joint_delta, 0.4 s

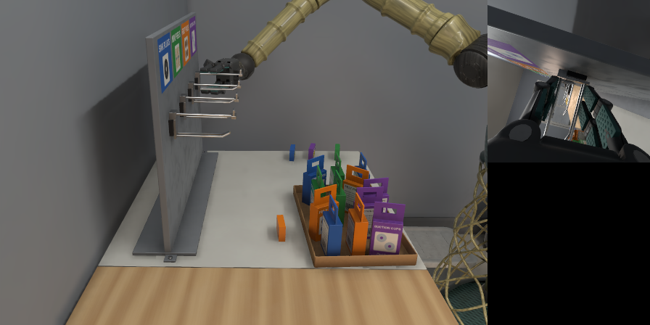R joints 158 57 -15 95 72 -52 -51, 789 -596 251, 83 56 1, 1 1 -100, 46. Torso joints 555. Camera 1418 489 522, -52 -76 -38, -83 56 -1

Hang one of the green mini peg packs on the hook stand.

R499501501500500500500516
